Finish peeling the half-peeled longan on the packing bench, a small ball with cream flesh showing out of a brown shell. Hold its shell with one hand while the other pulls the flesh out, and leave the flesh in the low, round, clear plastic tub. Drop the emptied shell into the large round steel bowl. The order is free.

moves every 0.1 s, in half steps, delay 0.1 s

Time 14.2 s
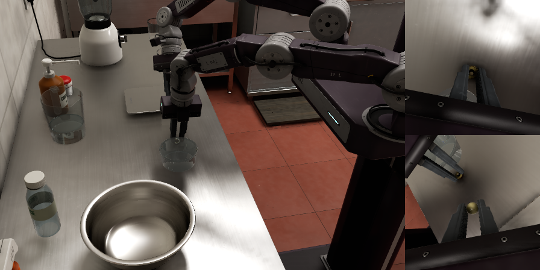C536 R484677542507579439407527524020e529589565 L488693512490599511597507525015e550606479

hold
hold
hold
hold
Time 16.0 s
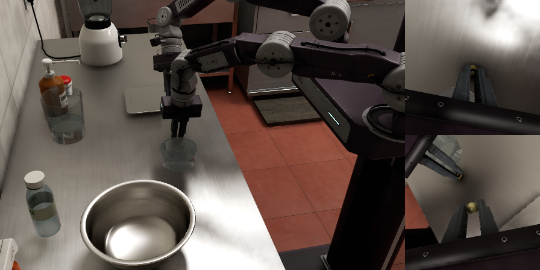C536 R484677542507579439407527524020e529589565 L488693512490599511597507525010e550604479

hold
L505506497500500500497
hold
hold
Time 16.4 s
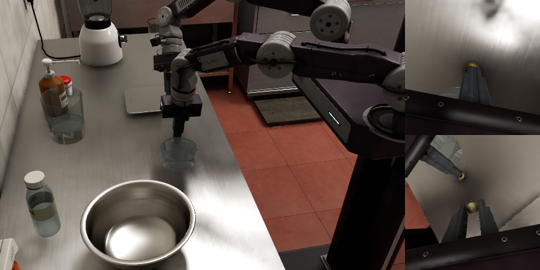C536 R484677542507579439407527524020e529589565 L487692512489599511597508525000e550604479

hold
L502498499500500500500
hold
hold
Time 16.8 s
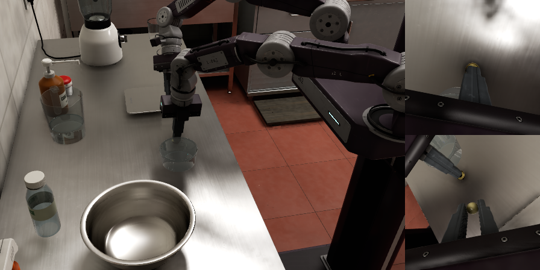C536 R484678542507579439407528524020e529589565 L487692512489599511597508525000e550604479

hold
hold
L505496497
L505494497
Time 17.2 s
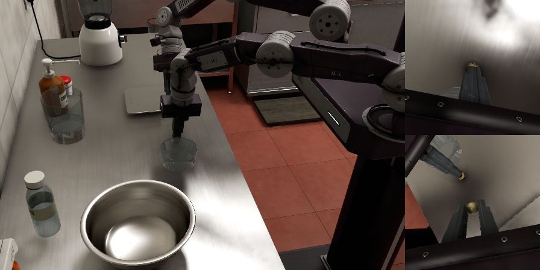C536 R484677542507579439407527524020e529589565 L487692512489599511597508525000e550604479

L505488497
L505486497500500500520
L505486497
L505488497
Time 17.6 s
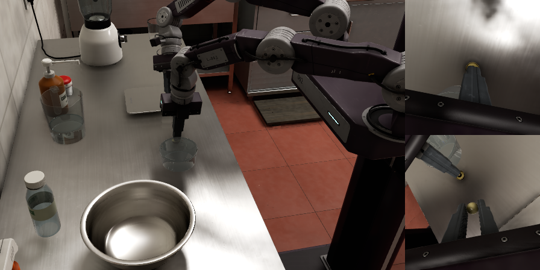C536 R484678542507579439407528524020e529589565 L487690512489599511597508525000e550602479

hold
hold
hold
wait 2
L505480497505500505500
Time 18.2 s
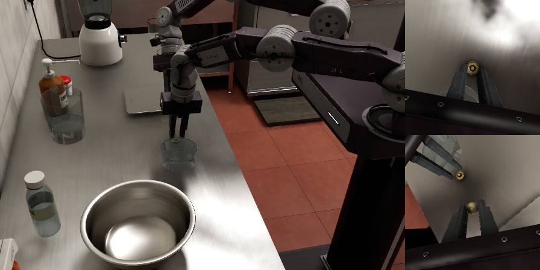C536 R484677542507579439407528524020e529589565 L487689511489599511597508525020e550600479

L504460499508500508500
L504448499517500514500
L507448497524500520500
L508448492527498525500
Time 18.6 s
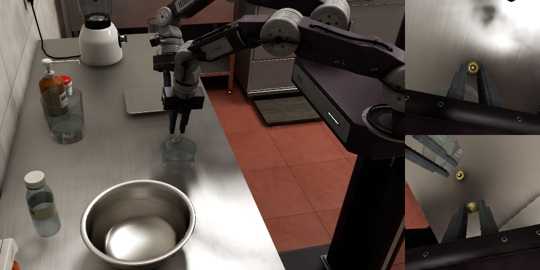C536 R484678542507579439407528524020e529589565 L488683512484597518596512526020e552587477

L509452488525498524500
L509462488520498519500
L508472485515498514503
L507480487514500511500
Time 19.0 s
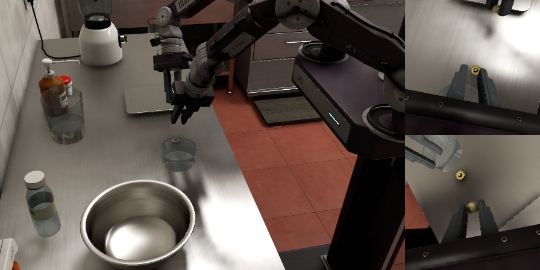C536 R484677542507579439407528524020e529589565 L489673510467588534593523530020e556570471

L507482487512500511500
L511482486512500511500
L512482484514500511500
L511480480517500514500
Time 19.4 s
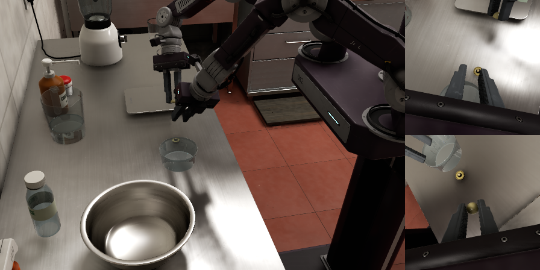C536 R484678542507579439407528524020e529589565 L490669508460582541590527533023e558566467

L511480478519500517511
L513478472522500521500
R503500497 L514478466523498524500
R504502491504500499500 L515480460527498527500
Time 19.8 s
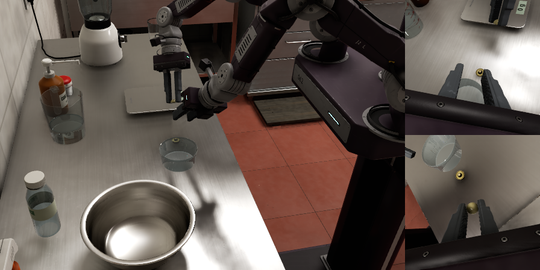C536 R484677542507579439407528524020e529589565 L492665503451571551587533537034e558563461

R508506483509502498500 L518482457527498527500
R510510474511502496500 L520486457527500527500
R512514466515502495500 L520488459527500525500
R512516464517502496500 L520490459529500525500
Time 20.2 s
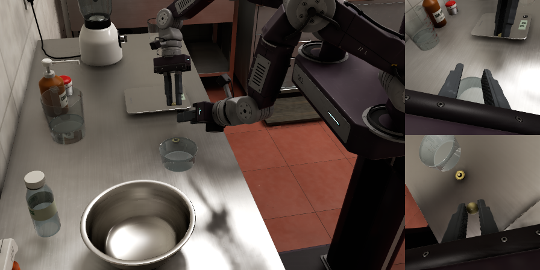C536 R485679539508581442408528526020e529587562 L495662494439550561579541545034e555566452

R512514464517502496500 L522492460529500525500
R512514464517502498500 L524494460529500525500
R511514463516502500500 L524496460527500525500
R512516466518502500500 L524496458529500527500
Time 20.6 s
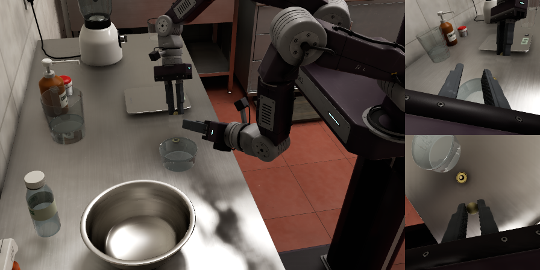C536 R486683531510588453409527531020e528582554 L499660486431526568571544555034e549579440

R510516465518502500500 L524498458529500527500
R510514467516502502500 L523498462529500525500
R509512469514500503500 L520498466527500525500
R509508478512500503500 L517498473522500521500
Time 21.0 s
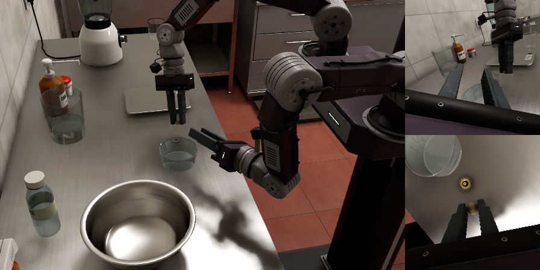C536 R488687524509593464409523536020e528579546 L503660477428499570562545564034e548597428

R506506485508500502500 L515498481517500516500
R504502493 L509498490
L505500497503500503500
hold
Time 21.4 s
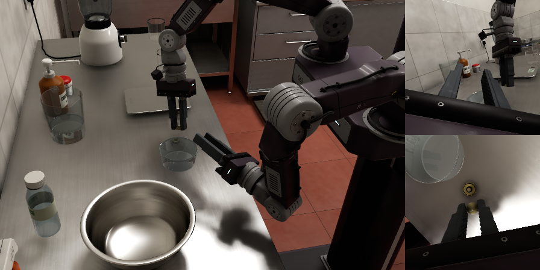C536 R489688521508595470409519537020e529578542 L505660472429483569557544570034e549608424

hold
hold
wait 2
L500498502
hold
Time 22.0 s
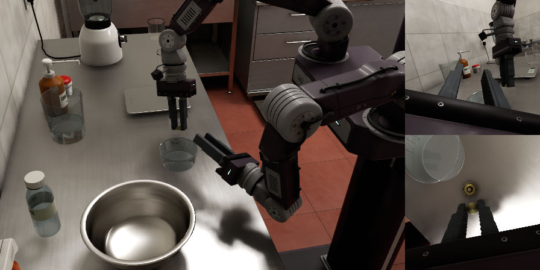C536 R489688521508595469409519537020e529578542 L505660472429482569557544570034e549609424

hold
hold
R499498496504500499500
R496496489511502498500
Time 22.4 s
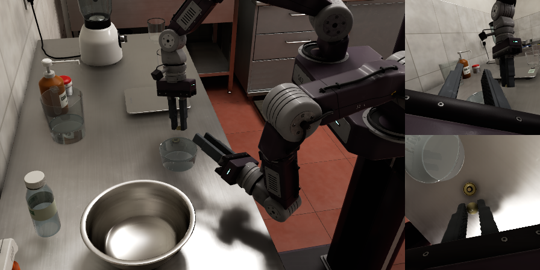C536 R489688521508595469409519537020e529578542 L505660473429482569557544570034e549608424

R496494483515502497500
R493494478517502498500
R493500476518502500500
R495506476518504502500
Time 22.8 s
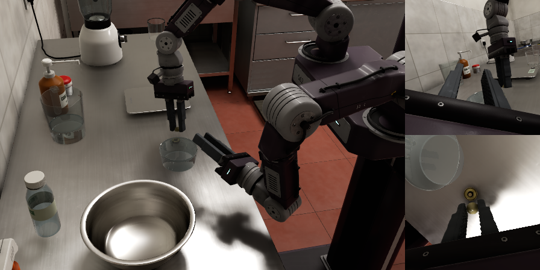C536 R488688517510597478410518539020e529578536 L505660473429482569557544570034e549608424

R496514481514502501500
R499518487508502502500
R502518492
R503512497
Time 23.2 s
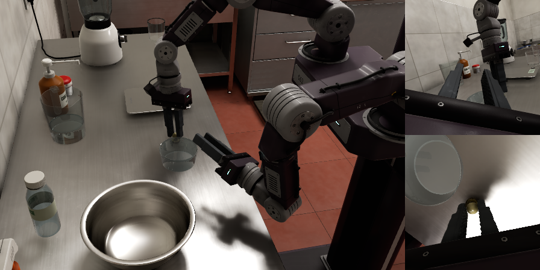C536 R486691513509599488410513543020e528581530 L505660472429482569557544570034e549608424

R502508500
R502504500
hold
hold
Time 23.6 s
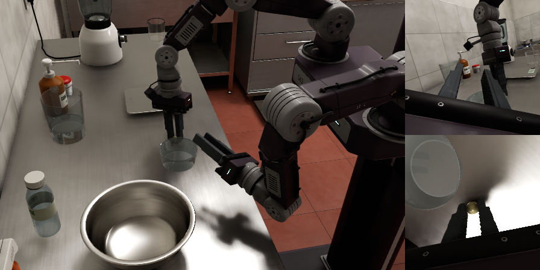C536 R487693513508599488411513543020e528583529 L505660473429482569557544570034e549608424

hold
R502500500500500500504
hold
R502496500
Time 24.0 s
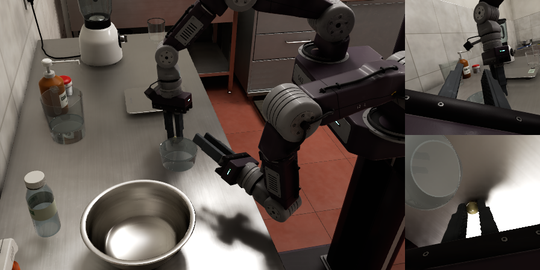C536 R486693513508599488411513543020e528583529 L505660473429482569557544570034e549608424

R501488502
R501482502
R501482502
R501486502
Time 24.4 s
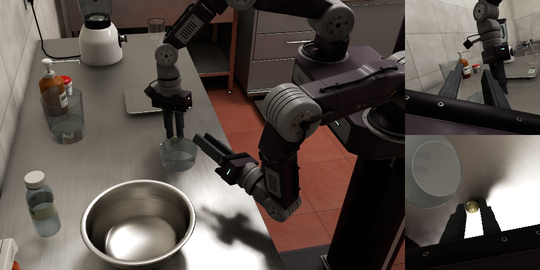C536 R486691513508599488411513543024e528581530 L505660473429482569557544570034e549608424

hold
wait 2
R502498500500500500497
R502498500500500500496
hold
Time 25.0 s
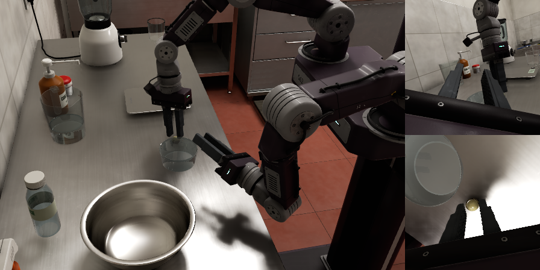C536 R486690513508599488411513543024e529580530 L505660473429482569557544570034e549608424

hold
R502498500500500500497
hold
R502498500500500500497
